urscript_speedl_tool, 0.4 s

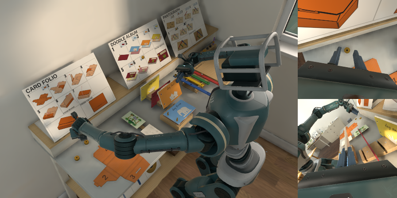R 173 995 1199, -57 25 -78, -66 43 62, 5. L -338 1079 844, -15 89 43, 95 1 33, 38. Base. Camera 1156, 0 69 72, 100 -1 0

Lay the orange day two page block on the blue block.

speedl(in_tool([-0.022, -0.020, 0.019, 0.18, -0.04, 0.92]), a=5) # right
rq_move(254) # right
speedl(in_tool([0.000, 0.000, 0.000, 0.00, 0.00, 0.00]), a=5) # left
rq_move(167) # left
set_base([0.000, 0.000, 0.000])
